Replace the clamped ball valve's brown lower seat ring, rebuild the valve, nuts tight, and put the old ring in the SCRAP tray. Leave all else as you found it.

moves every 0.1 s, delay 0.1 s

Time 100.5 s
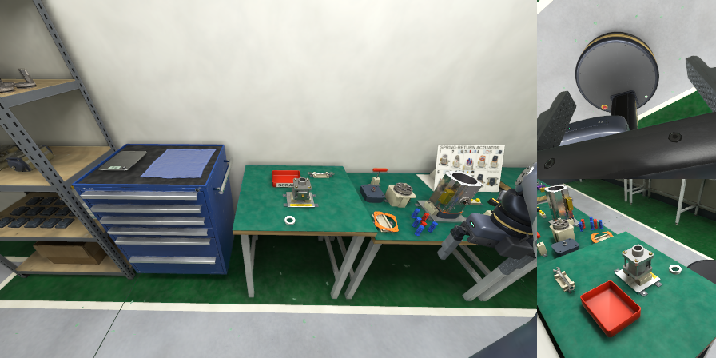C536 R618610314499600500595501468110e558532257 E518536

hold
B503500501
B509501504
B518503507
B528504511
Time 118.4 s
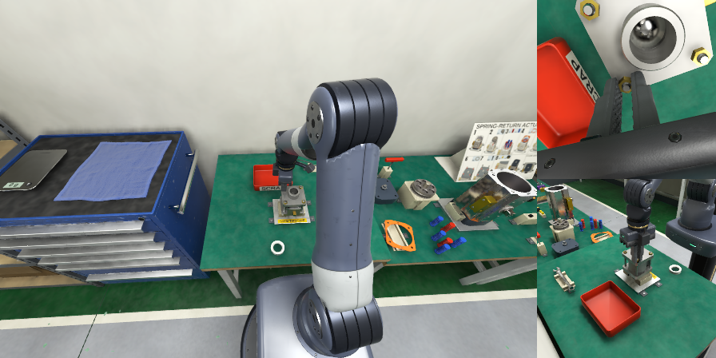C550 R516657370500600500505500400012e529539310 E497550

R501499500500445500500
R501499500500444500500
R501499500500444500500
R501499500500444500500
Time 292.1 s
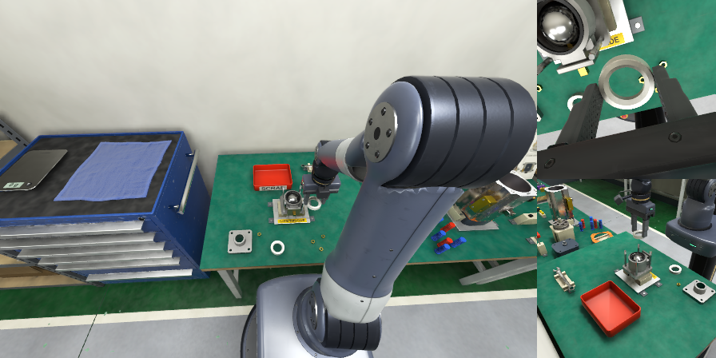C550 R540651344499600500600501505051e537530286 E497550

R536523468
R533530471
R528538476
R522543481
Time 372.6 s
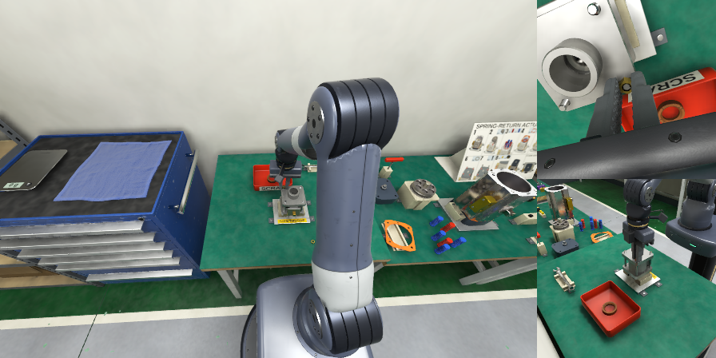C550 R516656370500600500400500502012e529538310 E497550

R500501499500542501500
R500501499499551501500
R500501499500555501500
R500501499500556500500
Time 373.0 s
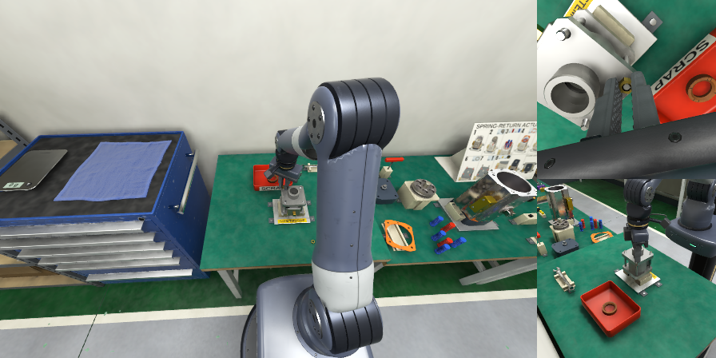C550 R516656370500600500417500556012e529538309 E497550

R500501499500556500500
R500501499500556501500
R500501499500556501500
R500501499500556501500
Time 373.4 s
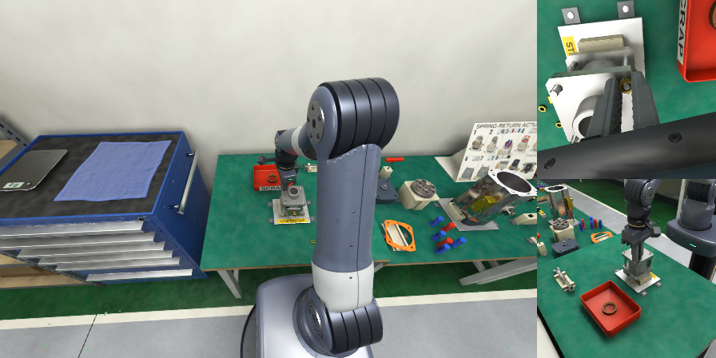C550 R516656370500600501486499599012e529538309 E497550

R500501499500556501500
R500501499500556501500
R500501499500557501500
R500501499499556501500
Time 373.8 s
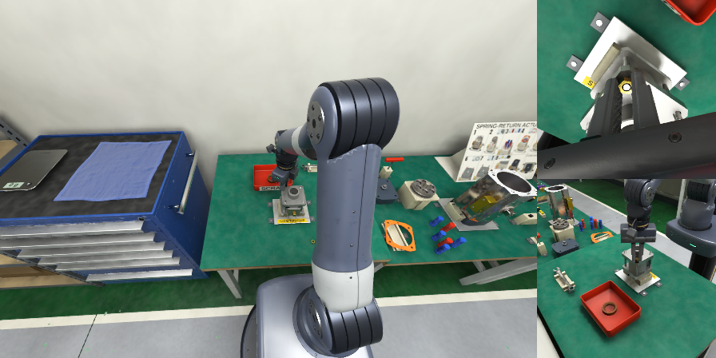C550 R516656370500600501563499577012e529538309 E497550

R500501499499556501500
R500501499500556501500
R500501499500556501500
R500501499500556501500
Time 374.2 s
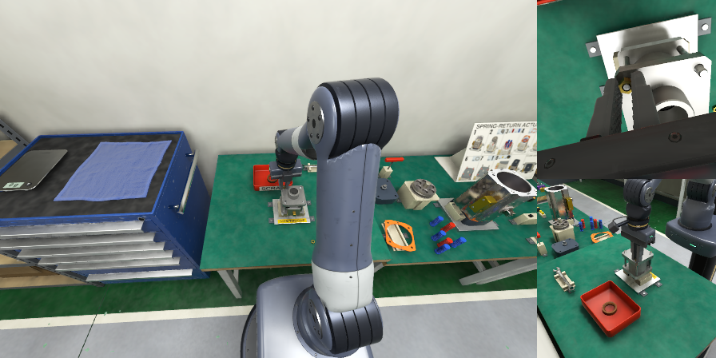C550 R516656370500600500600500505012e529538310 E497550

R500501499500556501500
R500501499500556501500
R500500499500556501500
R500500499500557500500
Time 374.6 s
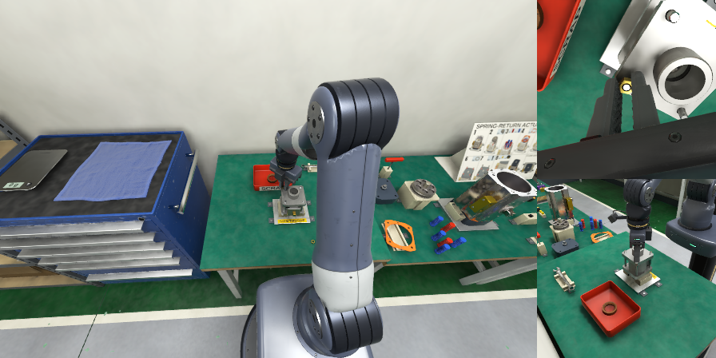C550 R516656370500600500571500429012e529538310 E497550

R499500499500556500500
R499500499500555501500
R499500499500556501500
R500500499500556501500
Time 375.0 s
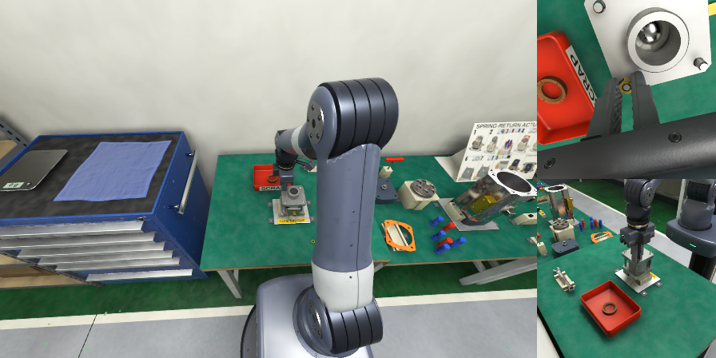C550 R516656370500600500494500400012e529538310 E497550

R500500499500556501500
R500500499500552500500
R500500499500541500500
R500500500500527500510
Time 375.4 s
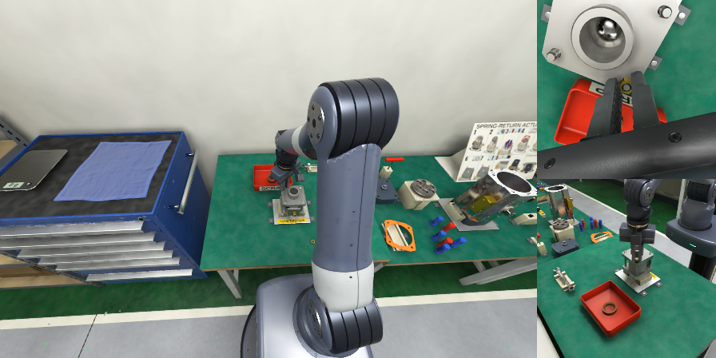C550 R516656370500600500423500436012e529538310 E497550

R500500500500513500507
hold
R500500499
R500500499501496500500
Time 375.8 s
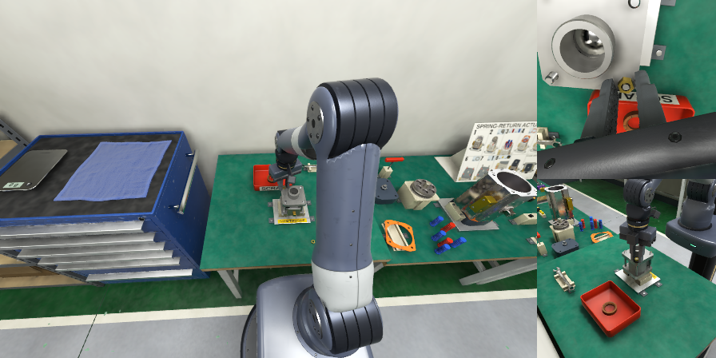C550 R516656370500600500410500457019e529538310 E497550

R500500499501477500500
R501499499500456500500
R501499500500447500500
R501499500500445500500
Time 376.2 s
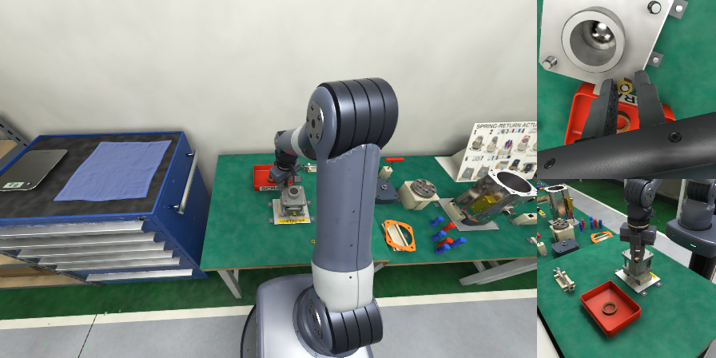C550 R516657369500600500429500430019e529538310 E497550

R501499499500444500500
R501499499500444500500
R500499499500445500500
R500499500500445500500
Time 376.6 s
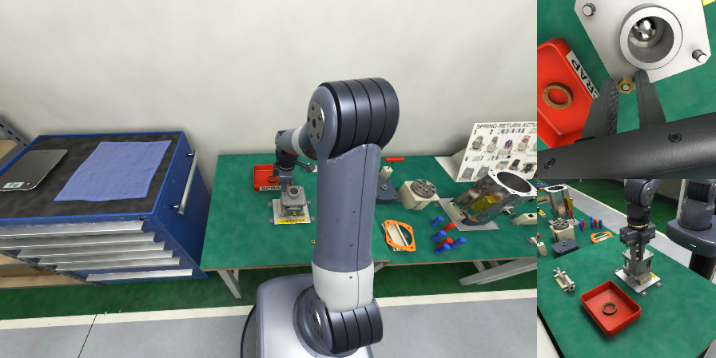C550 R516656370500600500505500400019e530538310 E497550

R500499500500445499500
R501500499500445499500
R501500499500444500500
R501499499500444500500
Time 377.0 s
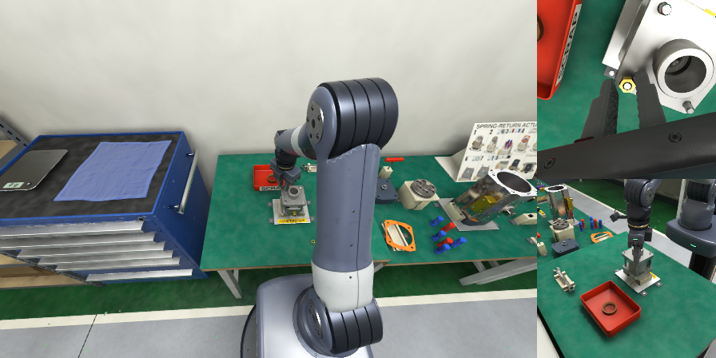C550 R516656370500600500577500436019e529538310 E497550

R500499499500445500500
R500499499500444500500
R501499500500445500500
R501499500500445500500
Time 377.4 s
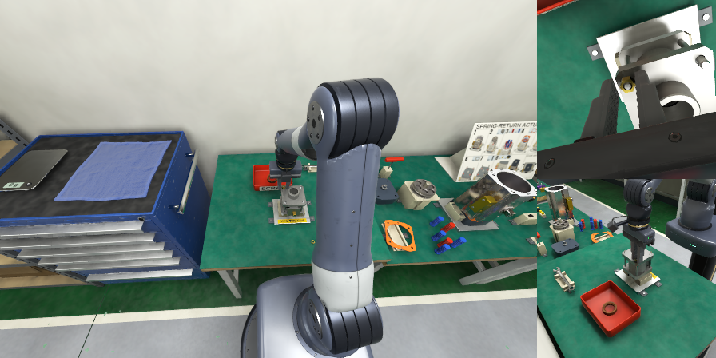C550 R516656370500600500599500515019e529538310 E497550

R501500499500444499500
R501500499500444499500
R500499499500444500500
R500499500500444500500
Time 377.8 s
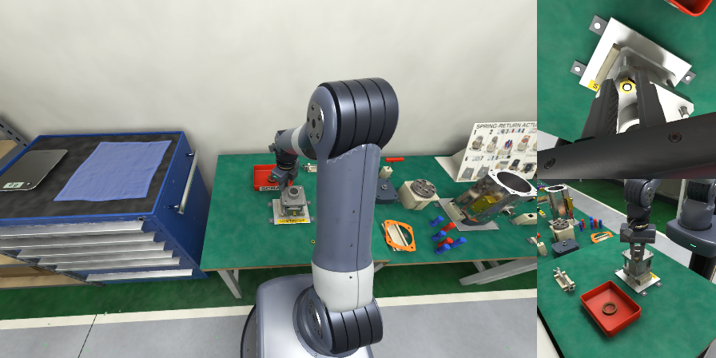C550 R516656370500600500556500583019e529538310 E497550

R501499499500445500500
R501500499500445500500
R501499499500445500500
R500499499501445500500
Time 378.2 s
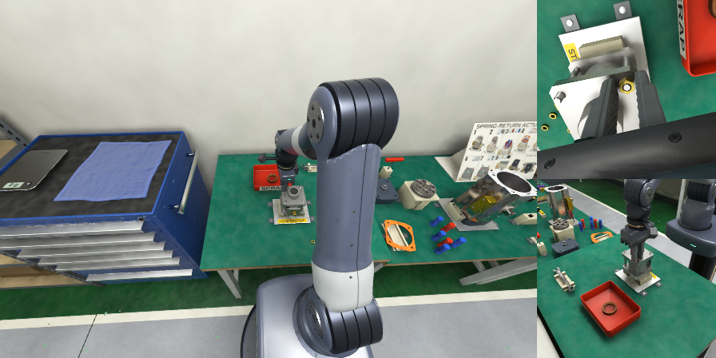C550 R516656370500600500477500597019e529538310 E497550

R500499500501451500500
R501500500500461500500
R501500500500477500500
hold
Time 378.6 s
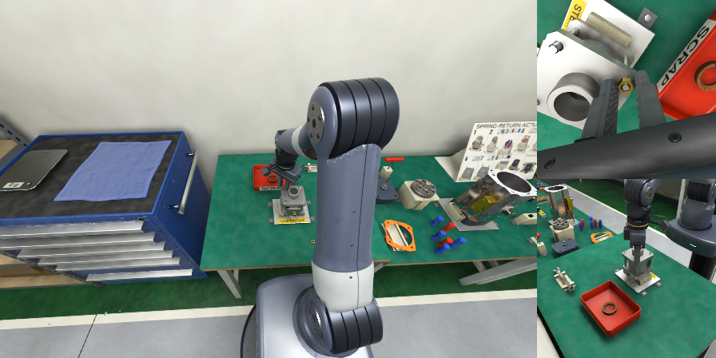C550 R516656370500600500418500557019e530538310 E497550

hold
R500499499500500500490
hold
hold
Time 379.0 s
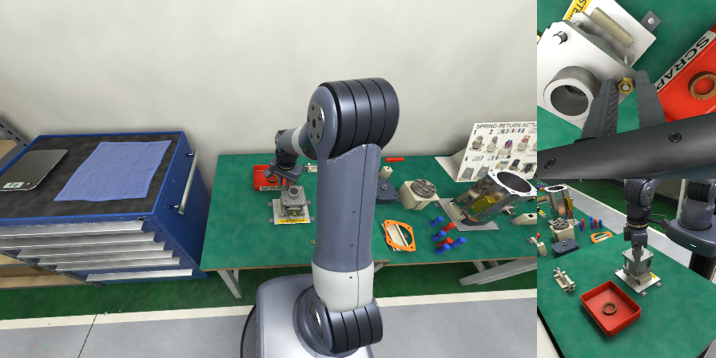C550 R516656370499600500414500551018e529538310 E497550

hold
hold
R500499500500501500497
R500499500500501500497
R500499500501500500497
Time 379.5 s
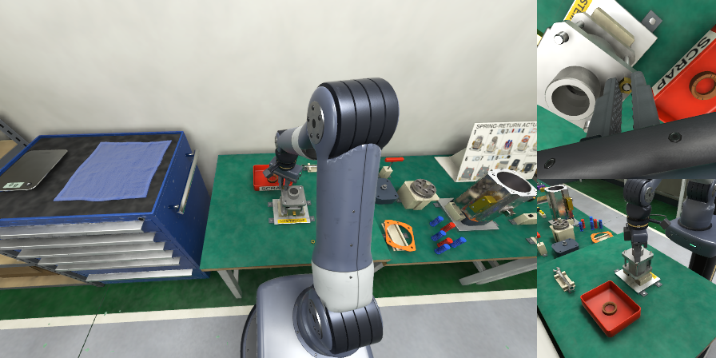C550 R516656370500600500414500552013e529538310 E497550

R500499500501500500506
hold
hold
R500499500500523501500
R500499500500546501500
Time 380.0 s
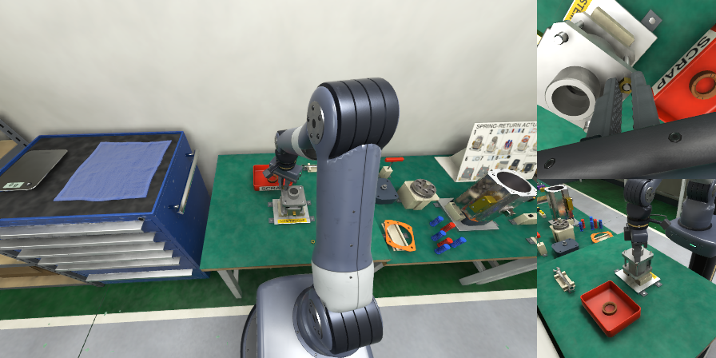C550 R516656370500600500414500552012e529538309 E497550

R500499500500555501500
R500499500500555500500
R500499499500556500500
R500499499500555501500
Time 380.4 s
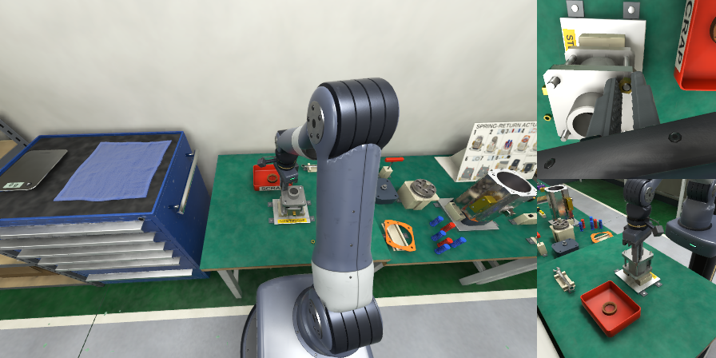C550 R516656370500600500473500596012e529538310 E497550

R500499499500555501500
R500499499500555500500
R500499499500555500500
R500499499500556501500
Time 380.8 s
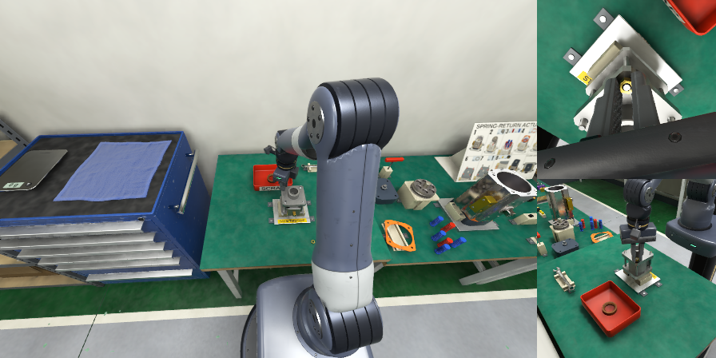C550 R516656370500600500553500585012e529538309 E497550

R500499499500556501500
R500499499500556501500
R500499499500555501500
R500499499500555501500
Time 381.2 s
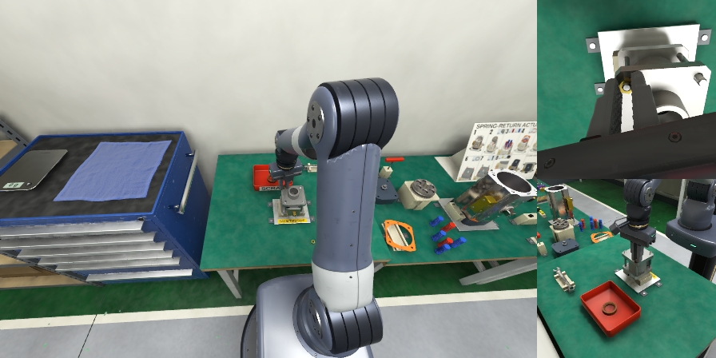C550 R516656370500600500599500517012e529538310 E497550

R500499499500556500500
R500499499500556500500
R499499499500555501500
R499499499501555501500
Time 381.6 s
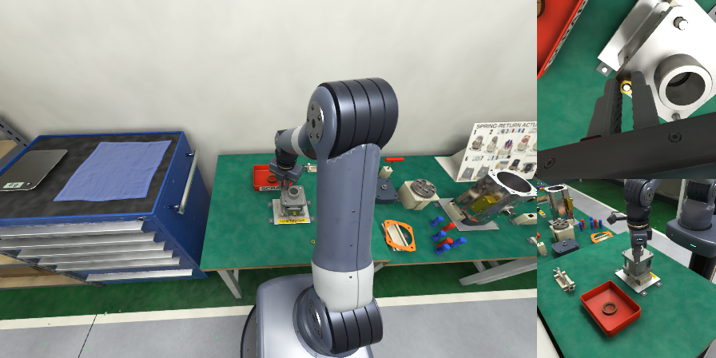C550 R516656370500600500579500439012e529538310 E497550

R499499499501556501500
R499499499500556501500
R499499499500556501500
R499499499500556501500
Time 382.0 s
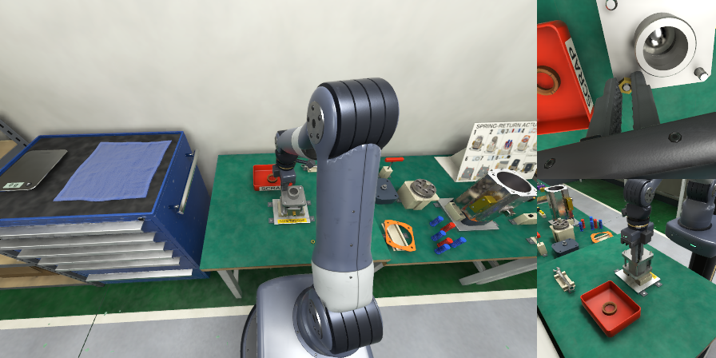C550 R516656370500600500508500400012e529538310 E497550

R499499499500555501500
R499499499500554501500
R499499500501548501500
R499499500501540501510
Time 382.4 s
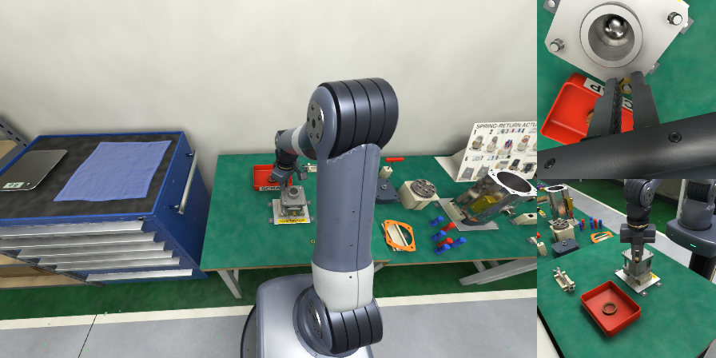C550 R516656370500600500432500427012e529538310 E497550

R499499500500524500507
hold
R501500499
R501500499500496501500
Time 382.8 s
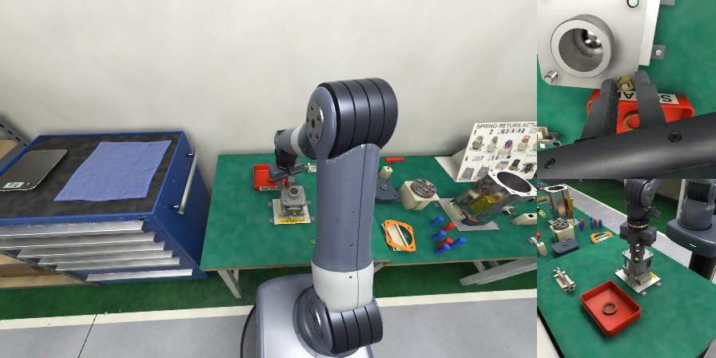C550 R516656370500600500410500457019e529538310 E497550

R501500499500477501500
R501499499500456500500
R501499499501446499500
R500499499501445500500
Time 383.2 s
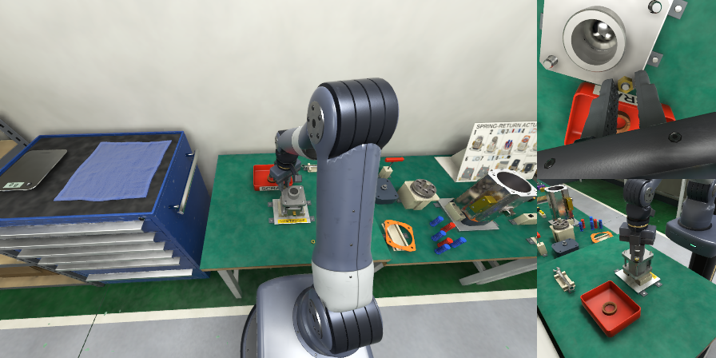C550 R516656370500600500429499430019e529538310 E497550

R500500499500445500500
R501500500500445500500
R501499500500444500500
R501499500500444500500
